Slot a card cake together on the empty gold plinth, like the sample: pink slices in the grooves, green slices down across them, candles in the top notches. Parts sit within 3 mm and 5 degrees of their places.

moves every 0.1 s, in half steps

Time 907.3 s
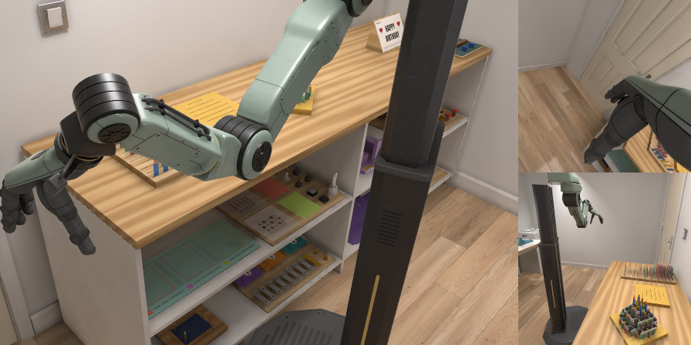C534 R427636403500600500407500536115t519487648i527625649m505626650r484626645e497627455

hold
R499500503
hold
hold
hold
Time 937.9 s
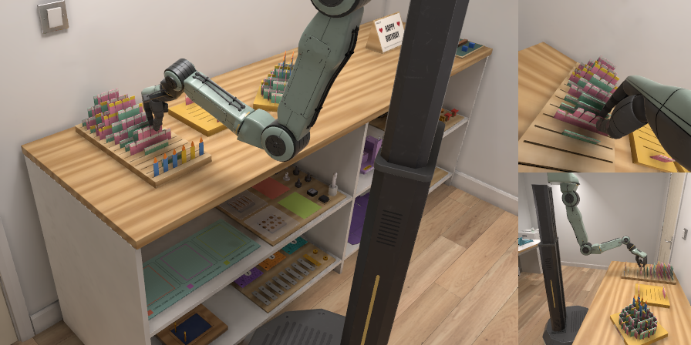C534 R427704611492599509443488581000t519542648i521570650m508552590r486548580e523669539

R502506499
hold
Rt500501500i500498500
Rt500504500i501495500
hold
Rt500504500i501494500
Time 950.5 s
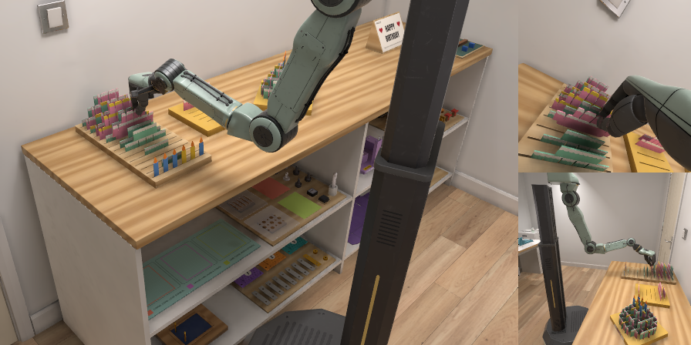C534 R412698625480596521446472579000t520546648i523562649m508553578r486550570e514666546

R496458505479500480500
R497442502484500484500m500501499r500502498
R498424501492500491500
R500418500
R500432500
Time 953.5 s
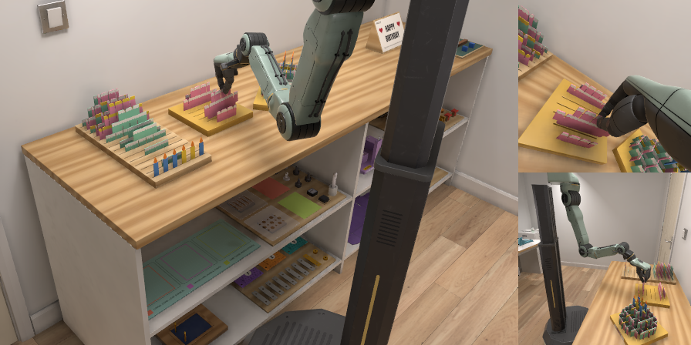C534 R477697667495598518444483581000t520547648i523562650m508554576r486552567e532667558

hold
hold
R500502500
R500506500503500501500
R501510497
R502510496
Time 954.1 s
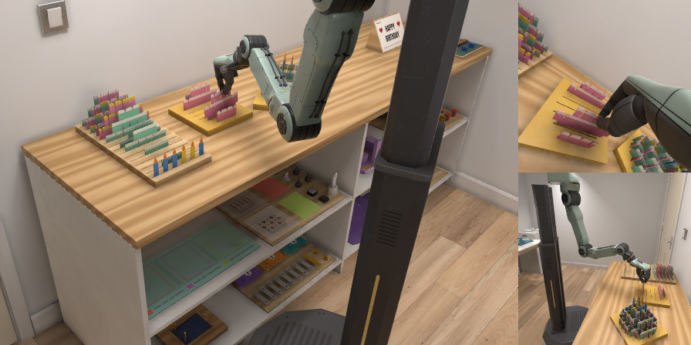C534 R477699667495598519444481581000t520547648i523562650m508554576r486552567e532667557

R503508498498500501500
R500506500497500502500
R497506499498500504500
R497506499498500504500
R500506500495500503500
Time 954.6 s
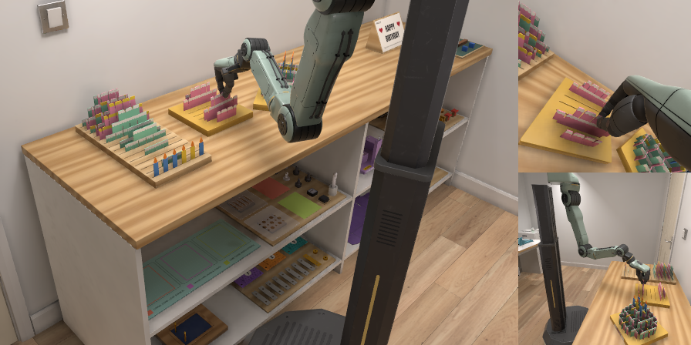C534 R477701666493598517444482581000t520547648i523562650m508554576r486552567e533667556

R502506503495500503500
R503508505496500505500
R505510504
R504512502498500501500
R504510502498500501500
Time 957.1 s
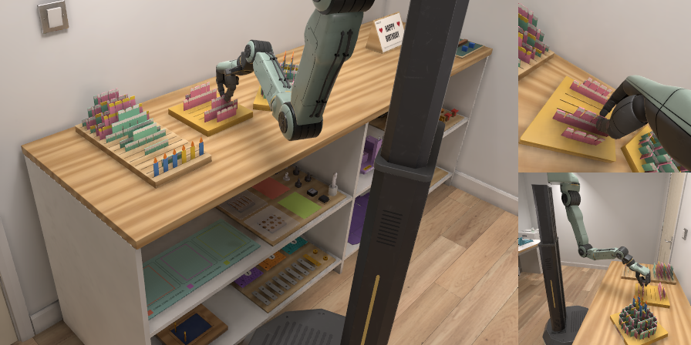C534 R478704667489599513445483582000t520543648i522569650m508553587r486548579e533667558

R500464500
R483448497
R461442493
R434450489
R412466485497498499500
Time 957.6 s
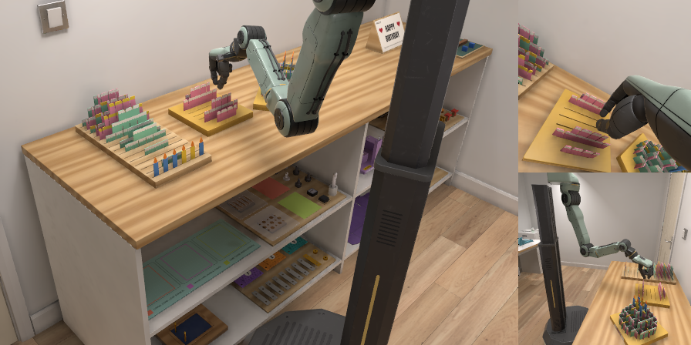C534 R469691666489598514445483582000t520543648i522569650m508552589r486548579e529665561

R403480481
R400484481499500498500
R400486481
R400486481
R400486481498498501500
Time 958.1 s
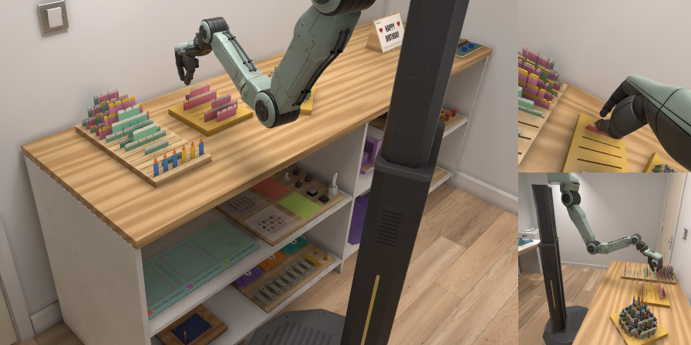C534 R442687660491599512444485582000t520543648i522569650m508552589r486548579e516660565

R398486482497498499500
R400488481
R400488481
R400486481500500500500
R400484481
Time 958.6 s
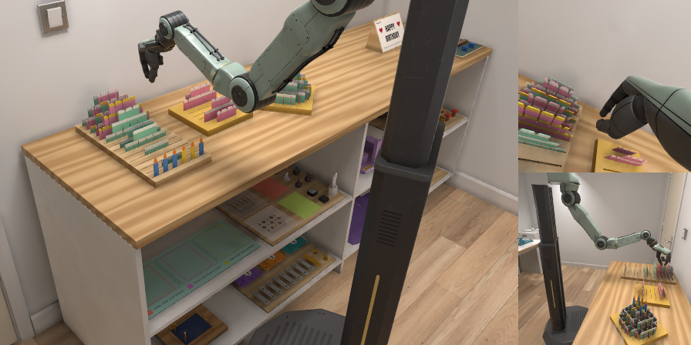C534 R414683655492599510444487581000t520543648i522569650m508552589r486548579e500651569

R400486481
R403492481498498501500
R411502483
R425514486500500500500
R452526489
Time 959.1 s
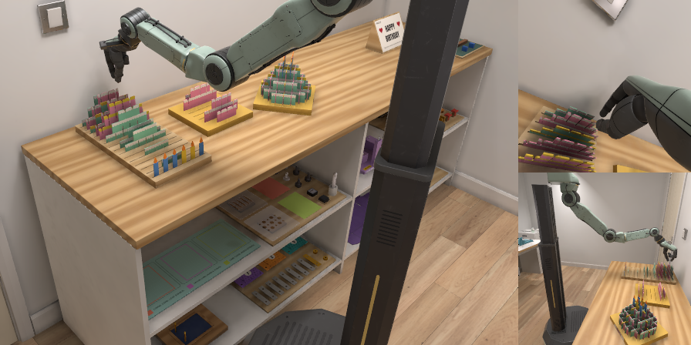C534 R389683650492599509443488581000t520543648i522569650m508552589r486548579e483637572

R482530498
R498524501
hold
hold
hold
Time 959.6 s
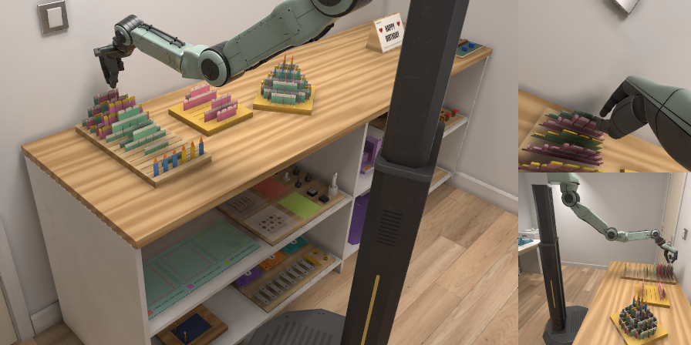C534 R386688650492599509443488581000t520543648i522569650m508552589r486548579e481636572

R500518500
R500534500
R503536501
R502528499
R502516499
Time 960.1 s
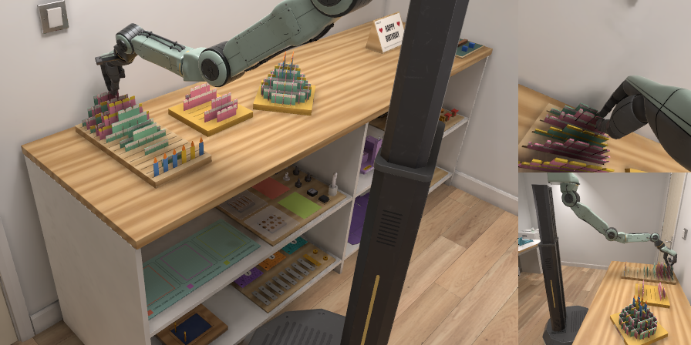C534 R386695650492599509443488581000t520543648i522569650m508552589r486548579e481636572

hold
hold
hold
Rt500504501i500497501
hold
Rt500504500i500496500
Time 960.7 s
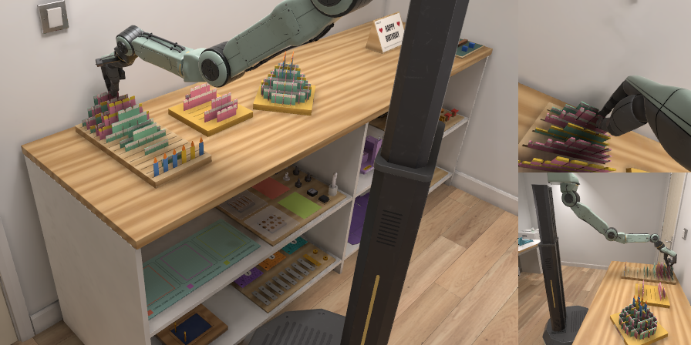C534 R386695650492599510443488581000t520546649i522567651m508552589r486548579e482636572

R500498500t500506500i501494500
R500490500t500505498i501494498
R498482501t501510496i502490496m500500497r500500497
R500472500t502515494i503485494m500500496r500500496
R500460500
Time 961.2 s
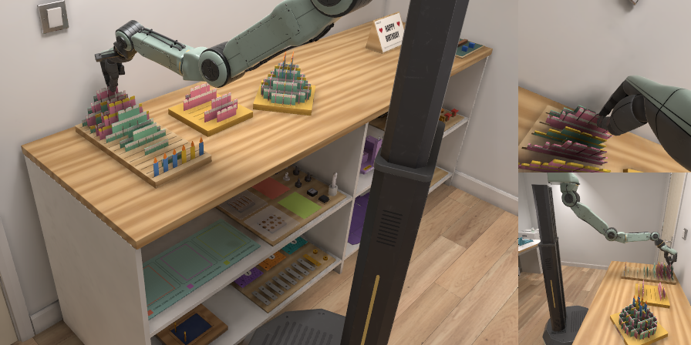C534 R386690650492599510443487581000t520548648i523564650m508552586r486548576e482636572

R500444500i502486495m500500496r500500497
R500426500m500500496r500500497
R500416500m500500496r500500497
R499418498m500500496r500501497
R499434498m500500496r500501497
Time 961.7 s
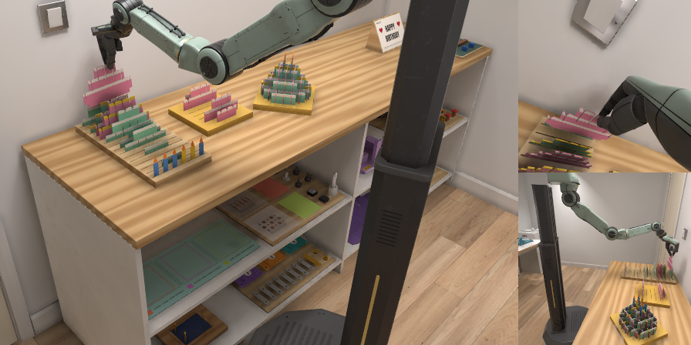C534 R386670649491599510443487581000t520548648i523564650m508553580r486549572e481635572

R500454500
R501476502m500501497r500501497
hold
R500500500
Rm500501499r500502498
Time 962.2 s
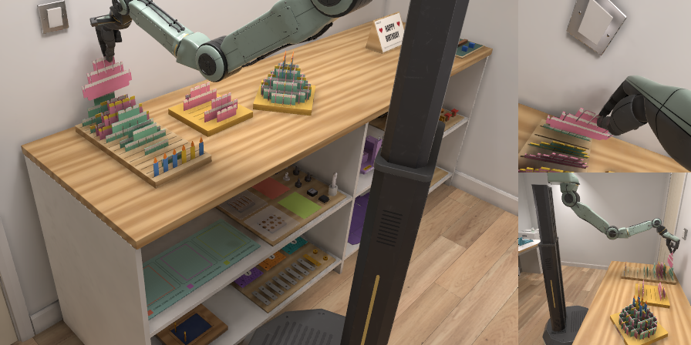C534 R386666650492599510443488581000t520548648i523564650m508554577r486550568e480633573

R503500501
R520496508
R540488516
R564482527
R583478533
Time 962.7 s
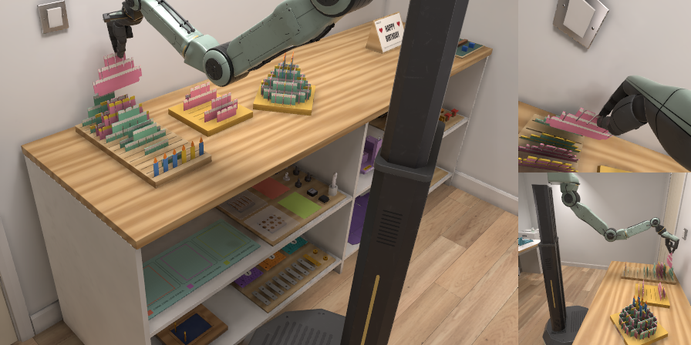C534 R397663654492599510443487581000t520548648i523564650m508554576r486552567e484637574

R592478536
R595478540
R596486541501502497500
R597498540
R597508540
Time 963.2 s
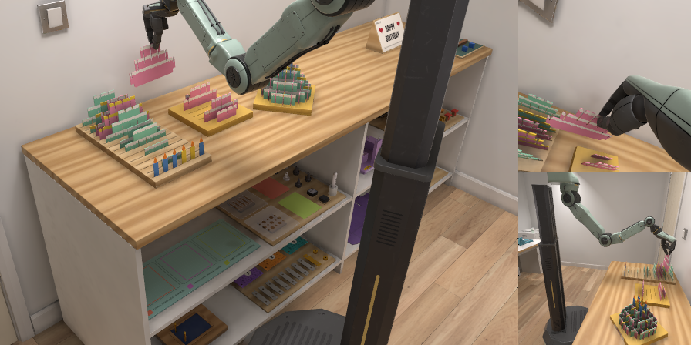C534 R424659665492599510444487582000t520548648i523564650m508554576r486552567e498644578

R597516540500500500500
R596520539
R596522539
R596528539
R591534537501502497500
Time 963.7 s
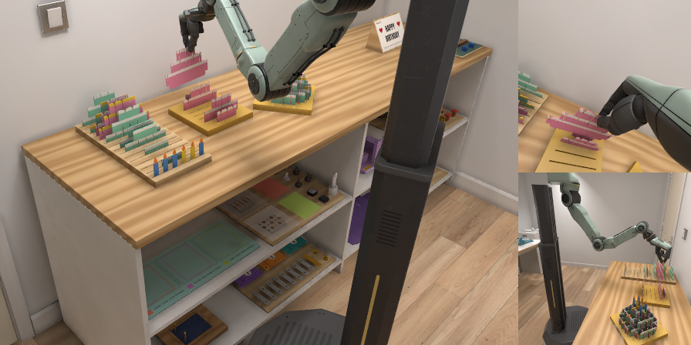C534 R450666676492599511444487582000t520548648i523564650m508554576r486552567e512650581

R583550533
R568566529502500499500
R539578515
R512576504
R499562498
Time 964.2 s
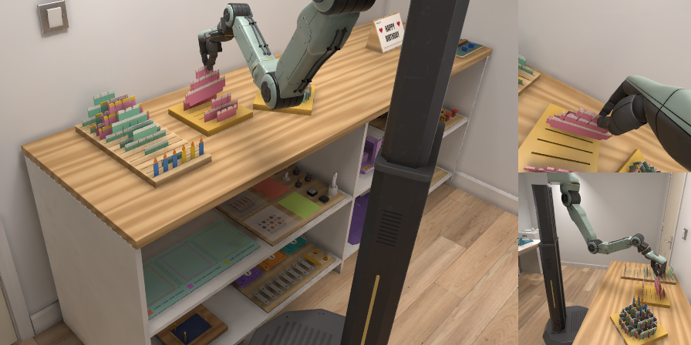C534 R462685681493599511444487582000t520548648i523564650m508554576r486552567e521655578

R497542499
R499520498t503514495
hold
hold
hold
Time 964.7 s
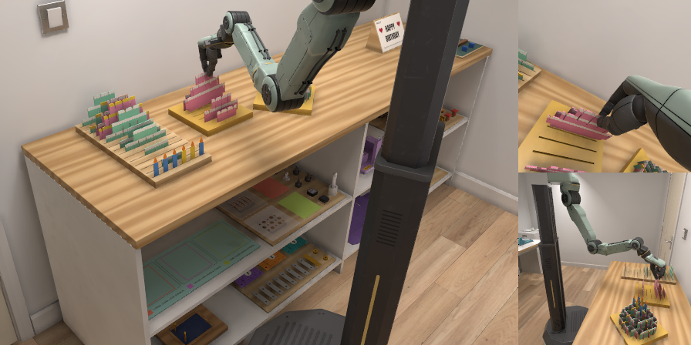C534 R462689681493599512444487582000t520548648i523564650m508554576r486552567e522656577

hold
hold
R501502502
R501506502
R500510500
R502510499499500503500
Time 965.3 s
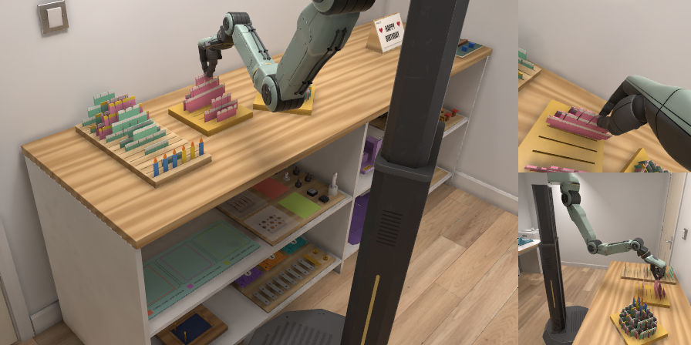C534 R462690681493599511444487582000t520548648i523564650m508554576r486552567e522656576

R503506498
R502506499498500501500
R497506499498500501500
R497506499497500502500
R500506500497500502500
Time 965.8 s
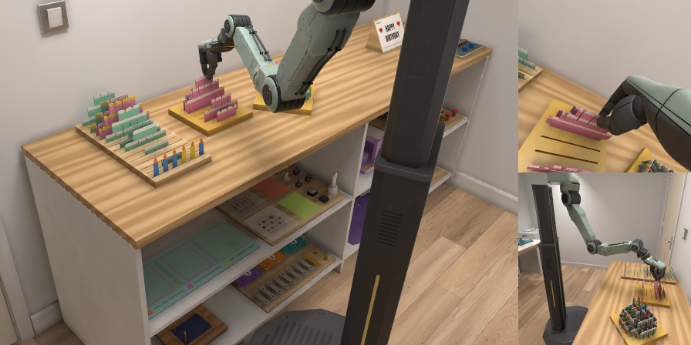C534 R462692681491599510444487582000t520548648i523564650m508554576r486552567e522656576

R504508502498500504500
R505508504498500504500
R505510504497500502500
R502510503497500502500
R502510503
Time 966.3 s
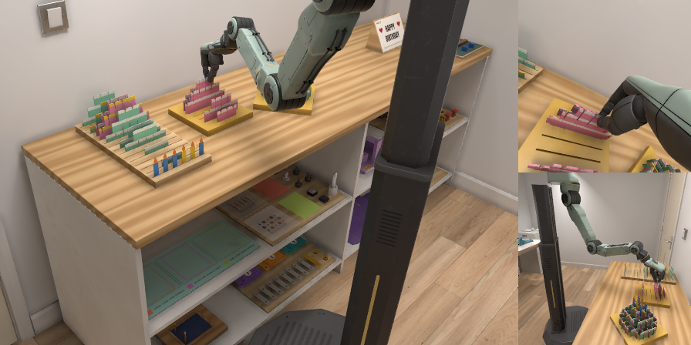C534 R463695682489599507444488582000t520548648i523564650m508554576r486552567e523656578

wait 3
Rt502507498i501493498
Rt499500500i500499500
Rt500499500i500501500
hold
Rt501500500i500501500
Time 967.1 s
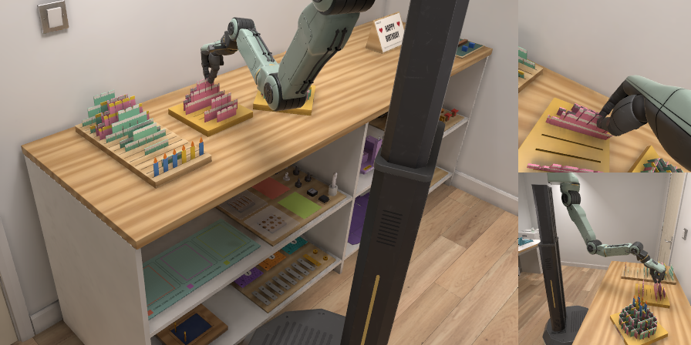C534 R463695682488599507444488582000t519546649i522565650m508554576r486552567e523656578

Rt501499500i500501500
Rt501497500i500503500
Rt500497499i499503499
Rt500498500m500500501r500500501
Ri499502500m500501504r500498505
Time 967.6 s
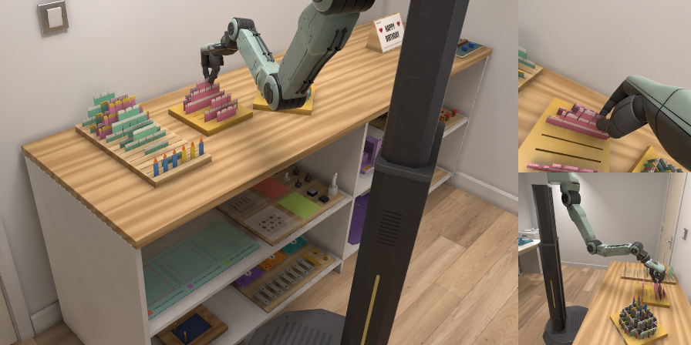C534 R463695682488599507444488582000t520543648i522568649m508554577r486552567e523656578

Rm500498508r500498506
Rm500496507r500499506
Rt499499500m500498507r500499507
Rm500500506r500499506
Rr500498505
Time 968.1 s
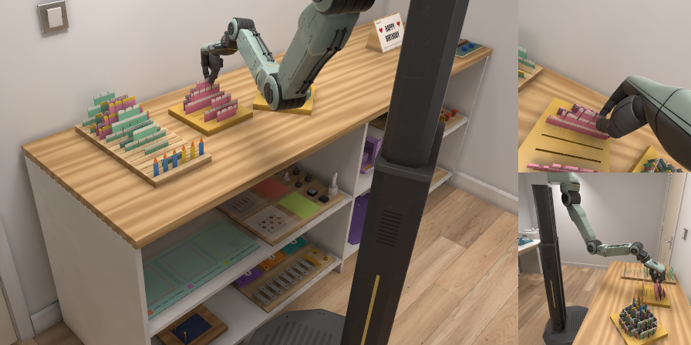C534 R463695682488599507444488582000t519543649i521570650m508552588r487549578e523656578

R500490500
R500470500
R490454492501500502500
R474448479502500503500
R454456464504500502500
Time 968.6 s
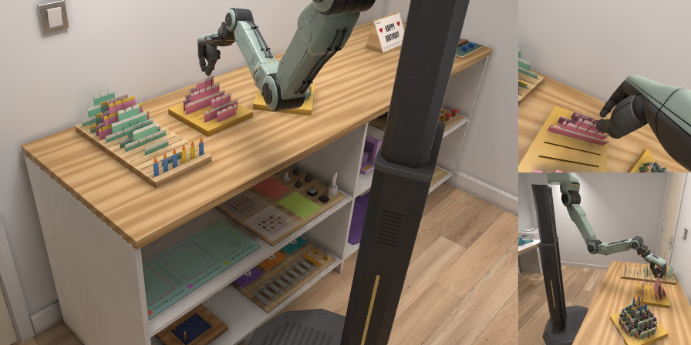C534 R459685679487599508445486582000t519542649i521569650m508552589r486548579e522656577

R435472450505500504500
R423486441506498505500
R422494439508498504500
R422496439508500504500
R422496439506500505500
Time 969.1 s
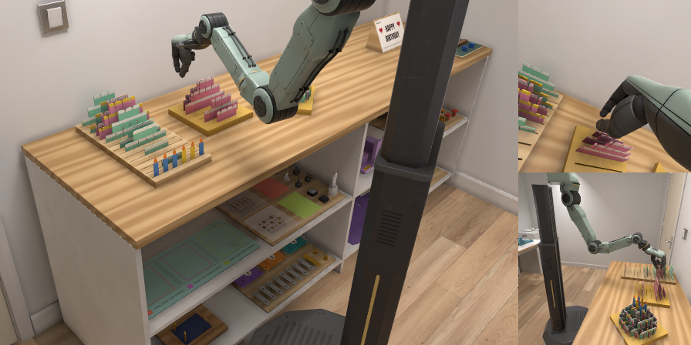C534 R438682663483597515445478581000t519542649i521569650m508552589r486548579e517659567

R422496442506500505500
R422498442507500507500
R422498439509500506500
R423496441508498504500
R422496439506498505500
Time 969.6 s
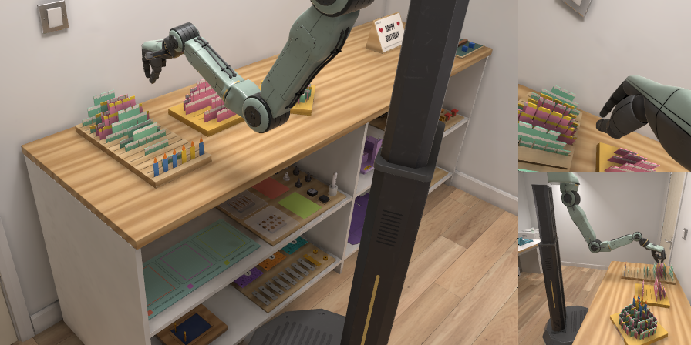C534 R417681647478595522446470579000t519542649i521569650m508552589r486548579e511661558

R423500441506500505500
R430510446508500504500
R441522456506500505500
R463530470
R484530487501500502500
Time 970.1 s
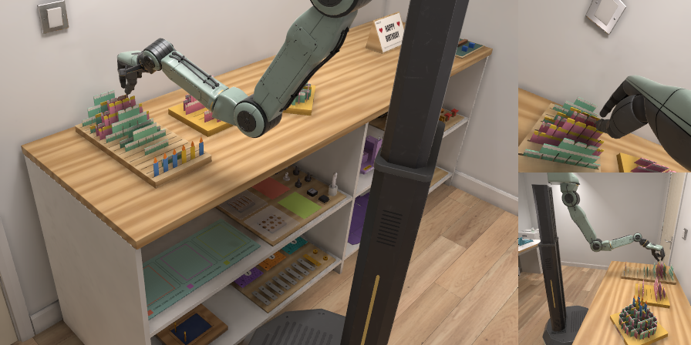C534 R401686635475593526448464577000t519542649i521569650m508552589r486548579e505661552

R496522498
R501512502
hold
hold
hold
R502516499
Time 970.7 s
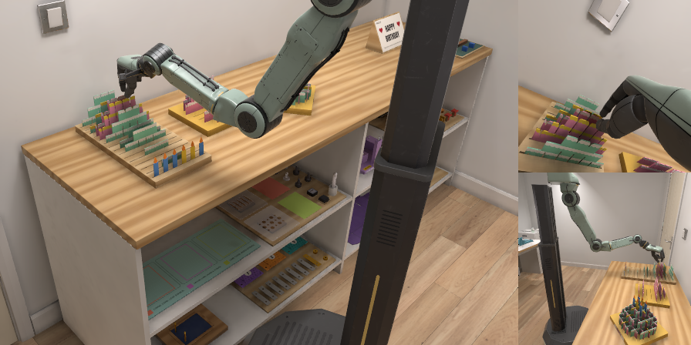C534 R401688635474593526448464577000t519542649i521569650m508552589r486548579e506661552

R502534499
R500536500
R500528500
R500516500
hold
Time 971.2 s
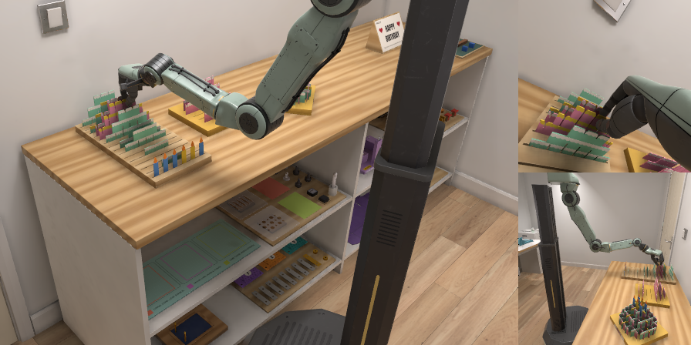C534 R401695635474593526448464577000t519542649i521569650m508552589r486548579e507662551

hold
R500500500500498500500t500502500i500499500
Rt500505500i500496500
hold
Rt500505500i500495500
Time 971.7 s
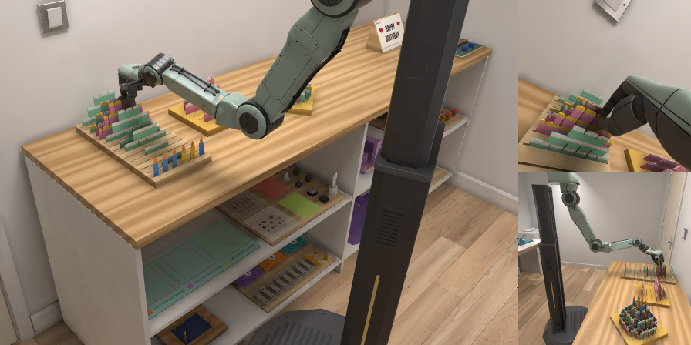C534 R401695635474593526447464577000t519546649i522567650m508552589r486548579e507662552

R502498499t500505500i501495500
R500490500t501505498i501495498
R498482501498500497500t501510496i502489495m500500496r500500497
R497478502493500493500t502515494i503486494r500500496
R497476502488500489500
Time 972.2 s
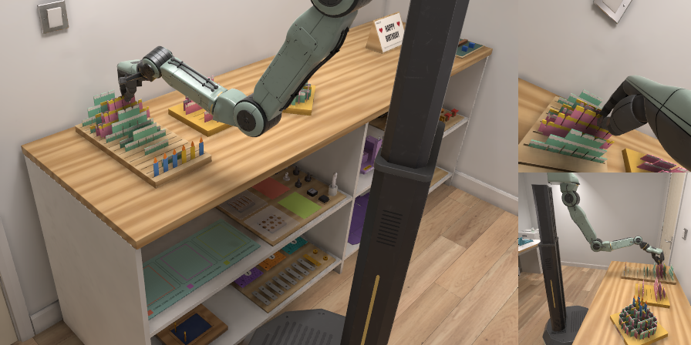C534 R401692635478595523446469578000t520548648i523564650m508552586r486548576e505661553

R496472505483500482500m500500496r500500496
R496466505480500477500m500500496
R495446503482500481500i501487495r500500497
R497426502485500486500m500500496r500501497
R498410501
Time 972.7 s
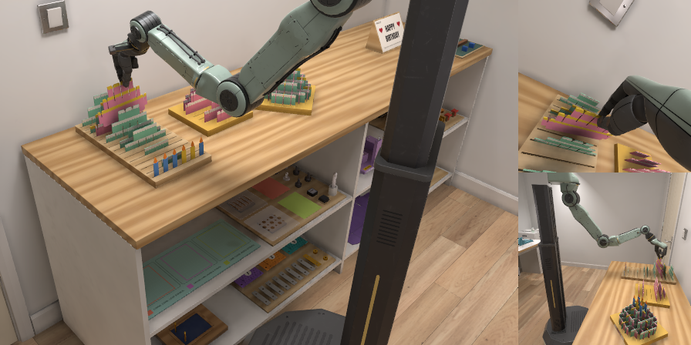C534 R401677635493599508443489581000t519548648i523563650m508553580r486549572e494652561

R500404500t502514495m500500496r500501497
R502422499499500498500
R500446500m500501497r500501498
R498472501
hold
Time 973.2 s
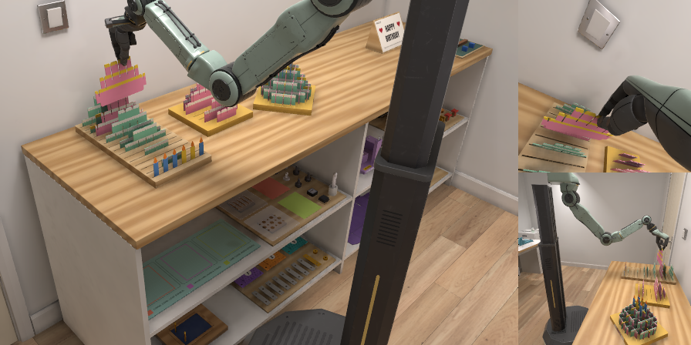C534 R401662635494600508443490581000t519548648i523563650m508553576r486550569e489646565

Rt503514495r500502499
hold
R504500502
R520498511
R537498523501502502500
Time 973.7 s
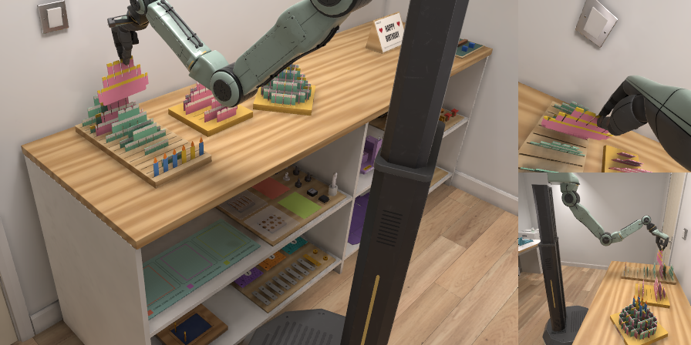C534 R404662637494599508443490581000t520548648i523563650m508554576r486552568e490647565

R559498537503502501500
R576498545503502501500
R585496551503502501500
R589496553502502499500
R589496553502504499500
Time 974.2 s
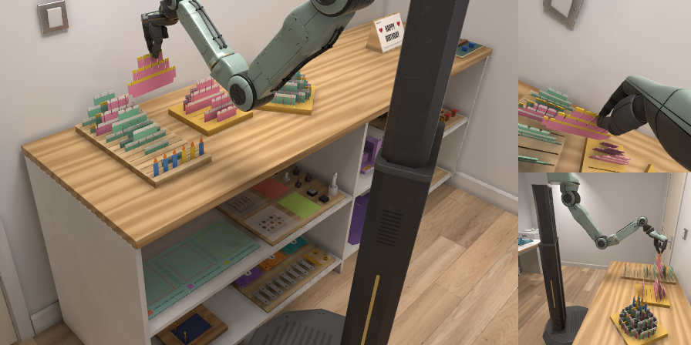C534 R426661651493599511445487582000t520548648i523563650m508554576r486552568e500652569

R589498553503504501500
R589498553503502501500
R589498553504502499500
R589504553503504498500
R589510553502504499500
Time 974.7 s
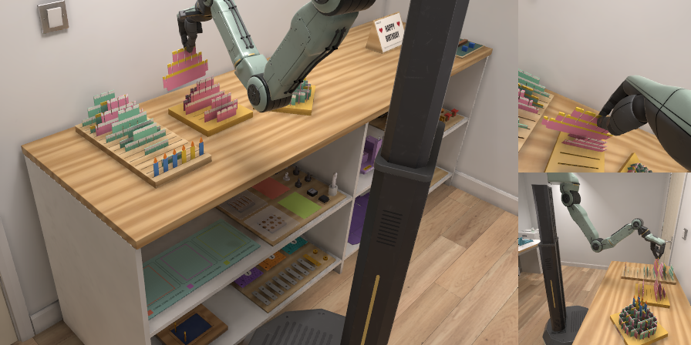C534 R450661666493599513447485584000t520548648i523563650m508554576r486552568e512655574

R585522551503502501500
R579538548503502501500
R562560538
R540578523502502499500
R518586509
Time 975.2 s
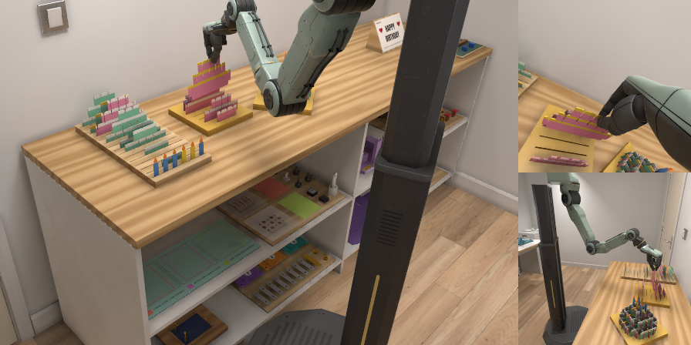C534 R467677676493599515448484584000t520548648i523563650m508554576r486552568e523658574

R504580502
R499562498
R499540498
R500520500
hold
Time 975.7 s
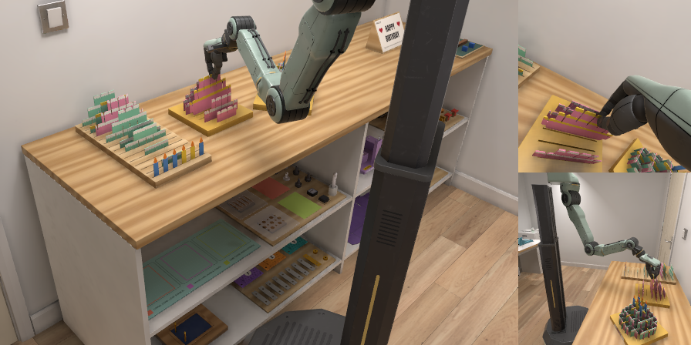C534 R467689676494599515448484584000t520548648i523563650m508554576r486552568e525661570

hold
hold
hold
hold
R500504500t504515495i502488495
R500508500
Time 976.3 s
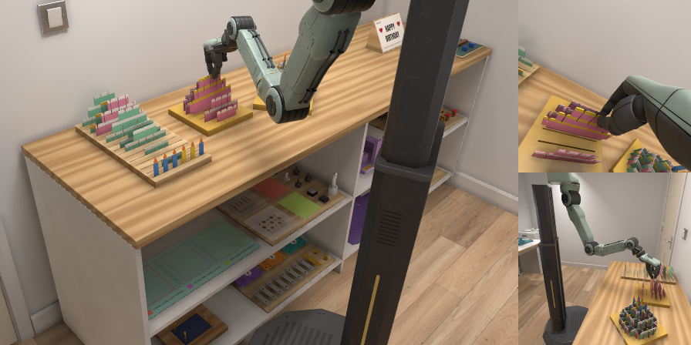C534 R467689676494599515448484584000t520548648i523563650m508554576r486552568e525661569

R501510497
R501508497
R501508497498498501500
R499508498
R498506501499500503500
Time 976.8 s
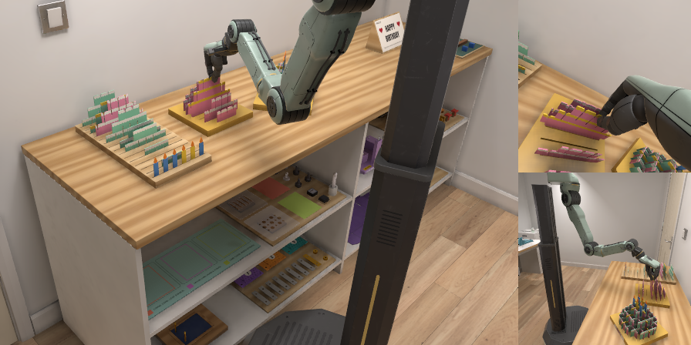C534 R467692676493599514448484584000t520549648i523564650m508554576r486552568e525661569

R498506501498500504500
R500508500497500502500
R502508503497500502500
R505510504498500504500
R505510504498500504500
